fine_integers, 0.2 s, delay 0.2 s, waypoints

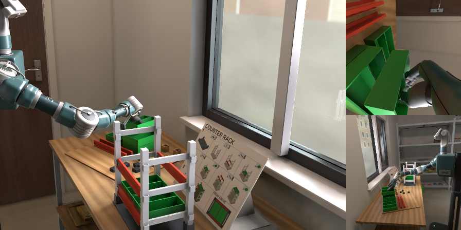R 631 218 152, 63 44 -64, -56 83 1, 0, tips 15 40 125, 25 53 126, 6 55 125, -10 40 60, -21 39 55. Base. Camera 394 -1628 776, 21 93 -30, 98 -21 2
63144,21770,15193,-6740,21872,3214,0,1503,3995,12475,2457,5312,12613,634,5475,12530,-972,4027,6034,-2055,3918,5468,0,0,0

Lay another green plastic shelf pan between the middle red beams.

63144,21770,17193,-6782,21905,3115,0,1717,5801,11796,2199,4397,12271,548,4776,12194,-968,4129,5655,-2064,3947,5202,-2,18,2
